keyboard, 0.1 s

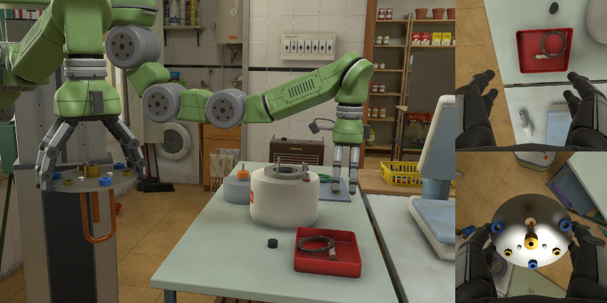R -208 176 619, 0 100 0, 83 0 56, 126, tips 19 -71 147, 18 72 147, -18 72 146, -18 -71 147. L 282 273 949, 0 100 0, 27 0 96, 120, tips 18 68 146, 18 -68 146, -18 -68 147, -18 68 147. Base. Camera 503, 0 21 98, 100 -1 0

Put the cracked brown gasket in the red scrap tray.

R> x14 L> x1 B -1 1 0.0
